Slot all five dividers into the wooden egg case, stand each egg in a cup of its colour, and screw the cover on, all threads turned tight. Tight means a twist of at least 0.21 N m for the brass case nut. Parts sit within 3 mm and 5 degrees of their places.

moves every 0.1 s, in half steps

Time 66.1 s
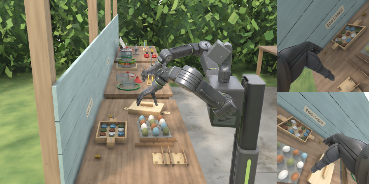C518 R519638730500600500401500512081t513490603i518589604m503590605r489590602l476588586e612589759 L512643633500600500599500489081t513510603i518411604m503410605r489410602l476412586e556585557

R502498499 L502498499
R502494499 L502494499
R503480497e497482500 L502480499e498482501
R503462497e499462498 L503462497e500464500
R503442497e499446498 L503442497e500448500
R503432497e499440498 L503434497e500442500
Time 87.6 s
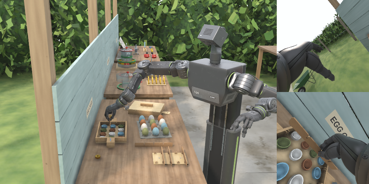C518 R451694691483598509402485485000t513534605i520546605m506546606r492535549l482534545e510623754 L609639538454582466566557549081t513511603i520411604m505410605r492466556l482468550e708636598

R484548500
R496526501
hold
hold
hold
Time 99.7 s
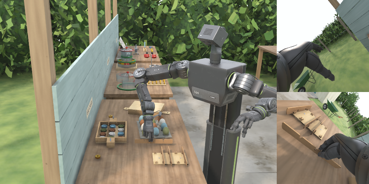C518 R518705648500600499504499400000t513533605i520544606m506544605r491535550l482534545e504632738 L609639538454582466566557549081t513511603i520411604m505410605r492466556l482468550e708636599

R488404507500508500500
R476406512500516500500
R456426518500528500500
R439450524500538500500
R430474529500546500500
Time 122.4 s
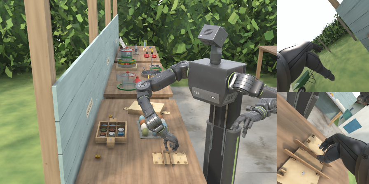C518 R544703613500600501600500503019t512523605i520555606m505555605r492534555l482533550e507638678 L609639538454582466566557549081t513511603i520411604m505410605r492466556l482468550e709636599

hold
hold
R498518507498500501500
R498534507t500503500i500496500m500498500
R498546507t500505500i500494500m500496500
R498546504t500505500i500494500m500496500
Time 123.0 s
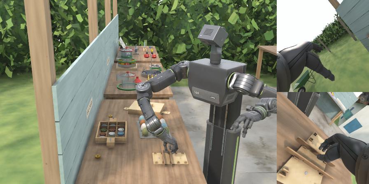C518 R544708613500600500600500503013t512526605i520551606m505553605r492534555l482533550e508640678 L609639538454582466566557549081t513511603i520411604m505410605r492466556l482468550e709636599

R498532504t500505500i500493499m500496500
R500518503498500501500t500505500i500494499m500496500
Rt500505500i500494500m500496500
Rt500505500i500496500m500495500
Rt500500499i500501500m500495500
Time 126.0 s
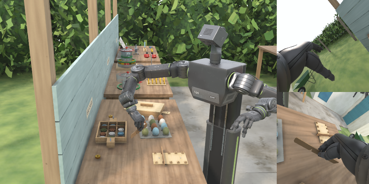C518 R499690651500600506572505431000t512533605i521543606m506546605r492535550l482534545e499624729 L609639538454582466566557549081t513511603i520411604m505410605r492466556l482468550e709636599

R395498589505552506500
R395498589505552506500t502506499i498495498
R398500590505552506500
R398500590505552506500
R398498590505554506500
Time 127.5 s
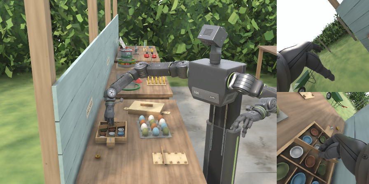C518 R456700688499599514505514401000t512532605i520543606m506546605r492535550l482534545e505623746 L609639538454582466566557549081t513511603i520411604m505410605r492466556l482468550e708636598

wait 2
R502500499
R502500499498502501500
R501502502493510504500
R503502503487520506500
R503504503482526507500
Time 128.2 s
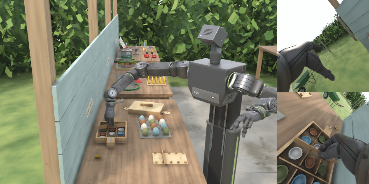C518 R456701688498599510499510401000t512532605i520543606m506546605r492535550l482534545e506623747 L609639538454582466566557549081t513511603i520411604m505410605r492466556l482468550e708636598

R502504506481526505500
R503504503487520503500
hold
hold
hold
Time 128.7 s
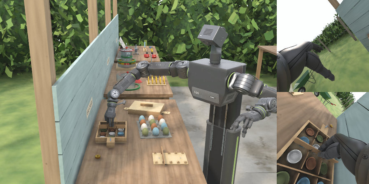C518 R456702688497600504488503401000t512532605i520543606m506546605r492535550l482534545e508623751 L609639538454582466566557549081t513511603i520411604m505410605r492466556l482468550e708636598

hold
R501498502
hold
R501504502
R501512502
R503518503t503507497
R503520500
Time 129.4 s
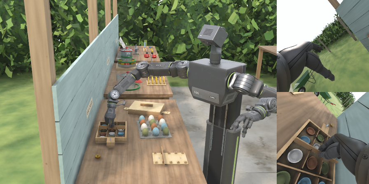C518 R456704688497600504488503401000t513532605i520543606m506546605r492535550l482534545e508623750 L609639538454582466566557549081t513511603i520411604m505410605r492466556l482468550e708636598

R503522500498500501500
R503526500
R501528502
R501528502
R501520502
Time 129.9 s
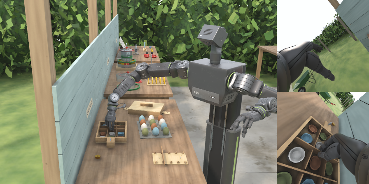C518 R456709688497600503488503401000t513532604i520543606m506546605r492535550l482534545e507626749 L609639538454582466566557549081t513511603i520411604m505410605r492466556l482468550e708636598

Rt502506498
hold
hold
hold
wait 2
R504500499
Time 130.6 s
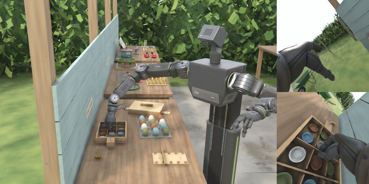C518 R456710688497600503488503401000t513532604i520543606m506546605r492535550l482534545e507626748 L609639538454582466566557549081t513511603i520411604m505410605r492466556l482468550e708636598

hold
hold
R503498500
hold
hold
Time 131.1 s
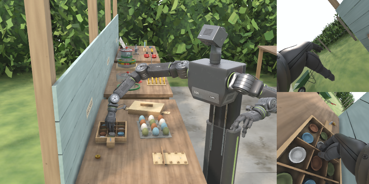C518 R456710688497600503488503401000t513532604i520543606m506546605r492535550l482534545e507626748 L609639538454582466566557549081t513511603i520411604m505410605r492466556l482468550e708636598

Rt501503499i499498499m500499499
R501496502t501500500i500499500m500499500
R501494502t500499500i500501500m500501500
Rt500498500i500502500m500502500
R503494500t500498500i500503500m500503500
R503490500t500498500i501507501m500504500
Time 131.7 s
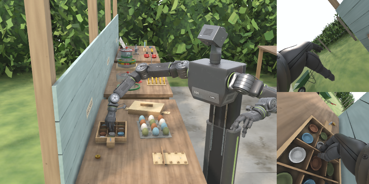C518 R456709688497600503488503401003t512529605i519543606m506548605r492535550l482534545e507626749 L609639538454582466566557549081t513511603i520411604m505410605r492466556l482468550e708636598

R503470500t501495500i500509499m500505500r500500502l500500501
R504448499500498500500i500512500r500500503l500500502
R512424490500492500500t500498500i500510500l500500503
R525414480499486498500i500503500
R545426460500474497500i500500499m499501500r500500502
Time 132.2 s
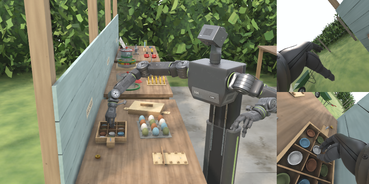C518 R458700687497600503491503400016t513525605i520555606m506553605r492535553l482534548e509622752 L609639538454582466566557549081t513511603i520411604m505410605r492466556l482468550e708636598

R561446445500462497500t500499500l500500501
R573470432500454497500t500499500l500500501e486494480
R580484427500450497500r500499501
R583492424500450497500
R583496424500450497500m500501500l501499501
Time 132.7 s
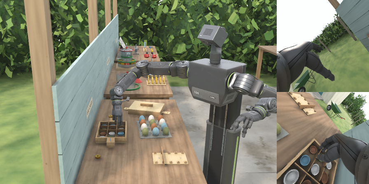C518 R471693674497600503520503402016t512525605i520554605m505553605r492534555l482534549e507621749 L609639538454582466566557549081t513511603i520411604m505410605r492466556l482468550e708636598

R583498424500448497500
R583498424499448496500
R583500424499448496500
R584500426499450498500
R583498424499450498500e476510429
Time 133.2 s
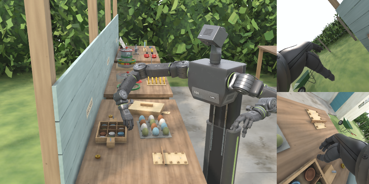C518 R486693659499600502552503415017t512525605i520554605m505554605r492534555l482533550e502624739 L609639538454582466566557549081t513511603i520411604m505410605r492466556l482468550e708636598

R583498424499450498500
R583498424500450497500
R584498426499450498500t500499500i500501500
R584498426499450498500
R584498426499448498500m500501500
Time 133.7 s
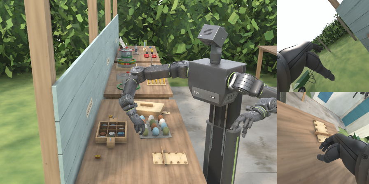C518 R502693643499600501578502437017t512524605i520554605m505554605r492534555l482533550e498627724 L609639538454582466566557549081t513511603i520411604m505410605r492466556l482468550e709635599

R583500424499448498500e493514397
R583500424499450498500e497512393
R581498425499450498500e503510391
R581496425499450498500t500499500i500501500e511512387
R581498425499450498500e518512384
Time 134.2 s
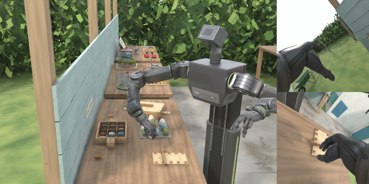C518 R518693628500600501595501467019t512524605i520555605m505555605r492534555l483533550e498629703 L609639538454582466566557549081t513511603i520411604m505410605r492466556l482468550e709636599

R582502427499450498500
R581518428499452498500e535518383
R573534435499456498500e541514386
R554550453499466498500e538516411
R534554472e531520441
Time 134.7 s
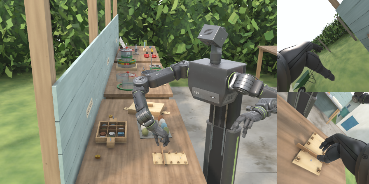C518 R533697614501600501600499498020t512523605i520556605m505555605r492534555l482533550e504632681 L609639538454582466566557549081t513511603i520411604m505410605r492466556l482468550e709636599

R517542489
R506524498498496501500
hold
hold
hold
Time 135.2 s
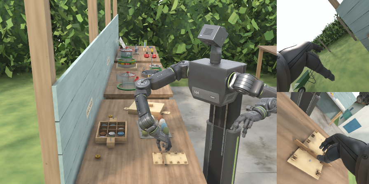C518 R535703612500600500600500503020t512523605i520556605m505555605r492534555l482533550e506634678 L609639538454582466566557549081t513511603i520411604m505410605r492466556l482468550e709635599

hold
hold
hold
R498498504
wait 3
R499516506i500499500
R498532507t500504500i500498500m500497500
R498544507t500506500i500496500m500495500
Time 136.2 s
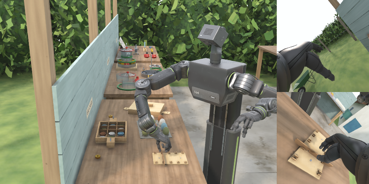C518 R534705613500600500600500503018t512524605i520555605m505555605r492534555l482533550e507635678 L609639538454582466566557549081t513511603i520411604m505410605r492466556l482468550e709635599

R497544505i500496500
R498532504t500505500i500496500m500495500
Rt500505500i500496500m500495500
Rt500505500i500496500m500495500
Rt500505500i500496500m500495500
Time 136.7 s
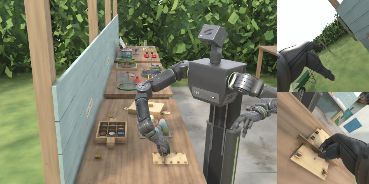C518 R534711613500600500600500503003t512532605i520549605m505547605r492534555l482533550e508639677 L609639538454582466566557549081t513511603i520411604m505410605r492466556l482468550e709635599

Rt500505500i500495500m500495500
Rt500500499i500495500m500500499
Rt500502499m500498499
Rt501509497i500499499m500496498l500500499
Rt501511497r500500498l500500498
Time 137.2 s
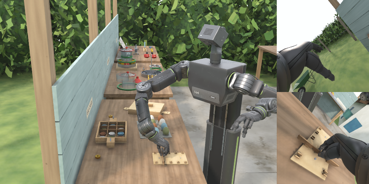C518 R534711613500600500600500503000t512532605i520545606m505545606r492534555l482533550e508639677 L609639538454582466566557549081t513511603i520411604m505410605r492466556l482468550e709635599

Ri499499499
Rt501508498i499497499r500500497l500500498
Rm499495498l500500498
R500496503r500500498
R500474503
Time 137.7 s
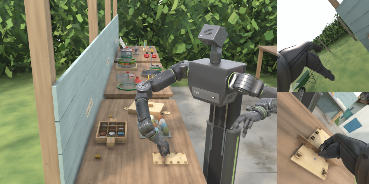C518 R534710613500600500600500503000t512534605i520546606m505546606r492533552l482533547e508639677 L609639538454582466566557549081t513511603i520411604m505410605r492466556l482468550e709635599

R500448503r500501498l500501499
R498422504e479456512
R494406508500504500500e474448519
R475406523500516500500e466446544
R453416541500528500500e461450569
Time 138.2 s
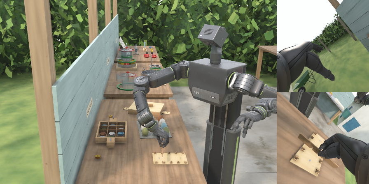C518 R532695614500600500600500498000t512534605i520546606m505545606r492534550l482534546e504631681 L609639538454582466566557549081t513511603i520411604m505410605r492466556l482468550e709636599

R432442556500538500500e461464591
R420466566500546500500e466474600
R414484571502550499500e473482603
R409494572502552499500
R409498575502552499500
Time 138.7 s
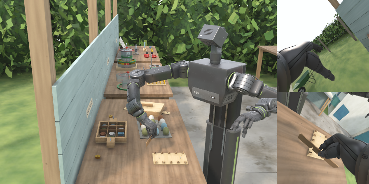C518 R516690627500600500595500467000t512534605i520546606m505545606r492534550l482534546e497625700 L609639538454582466566557549081t513511603i520411604m505410605r492466556l482468550e709636599

R409498575501552502500
R409500575501552502500
R410500574501552502500e502486587
R409500572501552502500
R409498572501552502500
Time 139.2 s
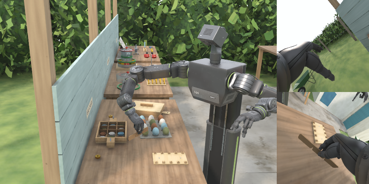C518 R498690641500600501577501437000t512534605i520546606m505545606r492534550l482534546e497624719 L609639538454582466566557549081t513511603i520411604m505410605r492466556l482468550e709636599

R409498572501552502500
R408498574501552502500
R409500572501552502500
R410500574501552502500
R410500574501554502500e516486554
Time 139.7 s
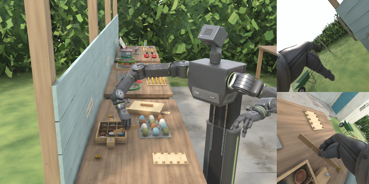C518 R480690655500600502550502414000t512534605i520546606m505545606r492534550l482534546e500622733 L609639538454582466566557549081t513511603i520411604m505410605r492466556l482468550e709636599

R410498574501554502500
R409498572503552503500
R411502571503552503500
R414520568500550503500
R423540564500546503500
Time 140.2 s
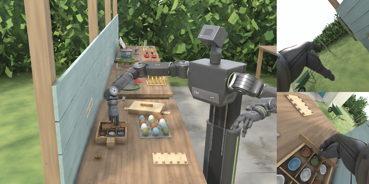C518 R464690668500600503520503402000t512534605i520546606m505545606r492534550l482534546e502621741 L609639538454582466566557549081t513511603i520411604m505410605r492466556l482468550e709636598

R443554547500534503500
R463560531
R483546514501510502500
hold
R500510503t500508497i499496498r499501499l500500499
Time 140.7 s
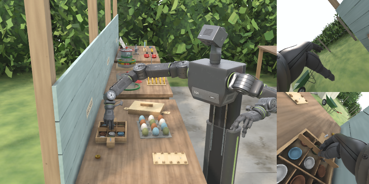C518 R456700674500600503505503400000t512534605i520546606m505545606r492534550l482534546e503625740 L609639538454582466566557549081t513511603i520411604m505410605r492466556l482468550e708636598

hold
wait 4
R503498500
hold
R502498499
R502498499
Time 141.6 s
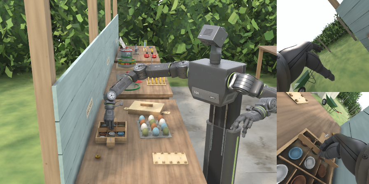C518 R457700674499600503505503400000t512534605i520546605m505545606r491535549l482534545e503625740 L609639538454582466566557549081t513511603i520411604m505410605r492466556l482468550e709636598

hold
hold
hold
R503502503495496504500
R504506505491492508500
R502510506
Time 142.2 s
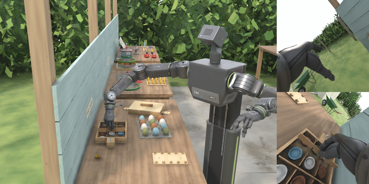C518 R457701674498600502506502400000t512534605i520546605m505545606r491535549l482534545e503625741 L609639538454582466566557549081t513511603i520411604m505410605r492466556l482468550e709636598

R502510506494496505500
R503514503
R501518502
R503526500
R501530502
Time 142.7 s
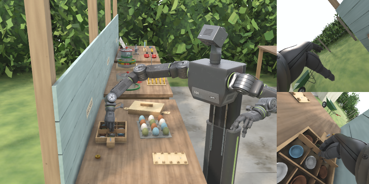C518 R457704674496600499508499400000t512534605i520546605m505545606r491535549l482534545e503627741 L609639538454582466566557549081t513511603i520411604m505410605r492466556l482468550e709636598

R501534502e499512486
R501534502e496512483
R503524500
hold
R503506500
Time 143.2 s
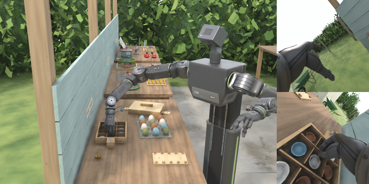C518 R457710674496600499508499400000t512534605i520546605m505545606r491535549l482534545e503629738 L609639538454582466566557549081t513511603i520411604m505410605r492466556l482468550e709635599

hold
R501500502
hold
Rt500506498i499498499m500496498
Rt500502500i500499500m500499500
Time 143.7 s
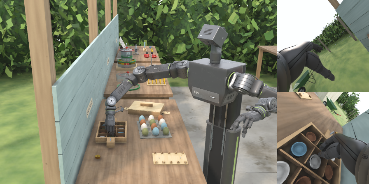C518 R457710674496600499508499400000t512534605i519546605m505545606r491535549l482534545e503629738 L609639538454582466566557549081t513511603i520411604m505410605r492466556l482468550e709635599

R501496502t500499500i500501500m500501500
R501494502t500499500i500501500m500502500
Rt500498500i500502500m500502500
R503494500t500498500i500503500m500503500
R503490500t500494500i500506500m500506500r500500501l500500501
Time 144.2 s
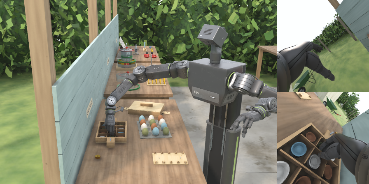C518 R457709674496600499508499400005t512531605i520549605m505549606r491535549l482534545e503629738 L609639538454582466566557549081t513511603i520411604m505410605r492466556l482468550e709635599

R503470500t500494499m500506499r500499502l500499503
R504444502t501499499i501500500m500500499r500498503
R516420510500504500500t501496499i500503500m500503499r500499503l501499503
R537412519499508498500t501497500i500502500r500499503
R559426531500514497500t500494500i500506500m500506500
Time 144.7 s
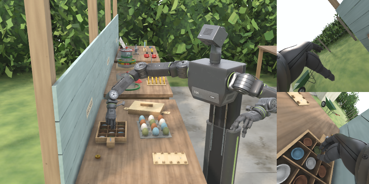C518 R460698675496600499506499400017t513525604i520554605m505554605r491533554l482532549e504623744 L609639538454582466566557549081t513511603i520411604m505410605r492466556l482468550e709635599

R578450542500518497500t500497500i500503500m500503500r500500502l500500501
R591474547500522497500t500494500i500506500m500506500
R598488549500524497500t500497500i500502500m501502500l500500501
R600494549499524496500t500493500i500506500m500506500
R600496549499524496500t500497500i500502500m500502500
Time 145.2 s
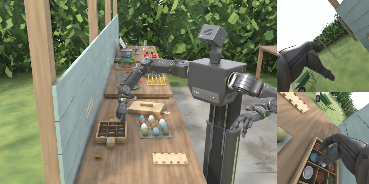C518 R477693684497600500491500400031t512518604i520561605m505561605r491534555l482532550e515617761 L609639538454582466566557549081t513511603i520411604m505410605r492466556l482468550e709635599

R600498549497524497500t500493500i500507500m500507500
R600500549499524496500t500498500i500502500m500502500e566476565
R600498549499524496500t500493500i500507500m500507500e568476558
R601500547500524497500t500498500i500502500m500502500e569478552
R599504548500524497500t500493500i500507500m500507500e569480546
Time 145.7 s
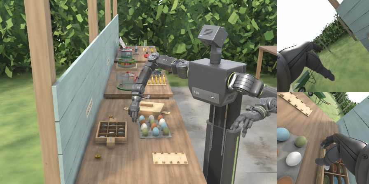C518 R496693694498600500474500403043t512512604i520567605m505567605r491534555l482532550e528612773 L609639538454582466566557549081t513511603i520411604m505410605r492466556l482468550e708636598

R597514545500522497500t500498500i500502500m500502500e566484542
R576530536500516497500t500495500i500505500m500505500e544496528
R552542522499510498500e521512513
R527538511499506498500
R512524505
